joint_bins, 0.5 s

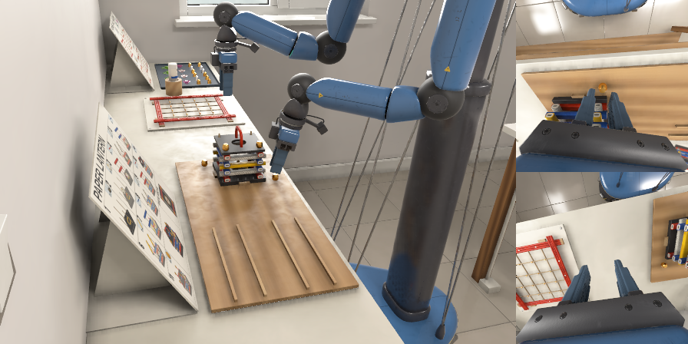R joints 19 7 104 0 -111 -19, 451 -343 169, 1 0 -100, 0 100 0, 45. L joints -41 -4 95 -6 -78 27, 379 -15 55, 24 -7 -97, 26 97 0, 27. Torso joints 805. Base. Camera 721 1027 611, -24 -85 -47, -97 25 3

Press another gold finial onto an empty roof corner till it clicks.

128 128 128 128 128 128 122 128 131 111 126 141 130 73 128 128 128 128
